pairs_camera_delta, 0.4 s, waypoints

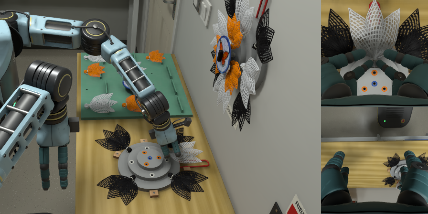R -235 121 813, -11 78 62, -16 -63 76, 112, tips 19 -66 131, 19 66 131, -19 66 131, -19 -66 131. L 41 152 1215, 27 71 65, 16 63 -76, 28, tips 19 22 109, 19 -22 109, -19 -10 130, -19 11 130. Base. Camera 926, 11 -78 -62

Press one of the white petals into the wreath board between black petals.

R: position x=+0 y=+0 z=+0 | L: position x=-2 y=+10 z=+9 grip=-1 thumb thumb_x=+0 thumb_y=+0 thumb_z=+0 index index_x=+0 index_y=+1 index_z=+0 middle middle_x=+0 middle_y=+12 middle_z=-5 ring ring_x=+0 ring_y=-12 ring_z=-5 | base forward=+0 left=+0 turn_left=+0.0
